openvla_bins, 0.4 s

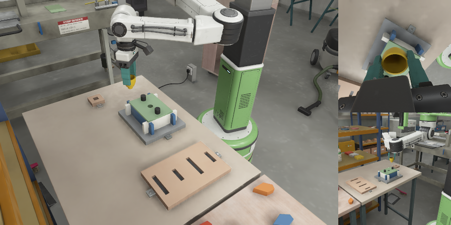R -150 -129 1001, -1 79 61, 26 -58 77, 45. Base. Camera 681, 1 -79 -61

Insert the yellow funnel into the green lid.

181 166 122 128 128 128 94 128 128 128
